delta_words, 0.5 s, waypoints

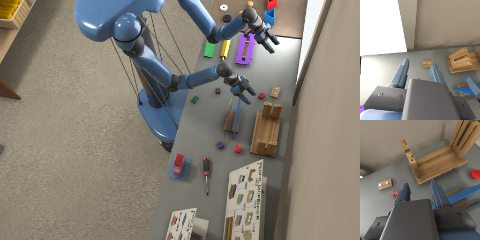R 173 1607 908, 60 71 -37, -51 -1 -86, 50. L 307 1483 1135, 59 73 -35, -51 0 -86, 50. Base. Camera 1779, -11 89 44, 99 13 0

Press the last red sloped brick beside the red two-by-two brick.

R right 61 down 69 away 104 cw 8 tipright 1 B500500500
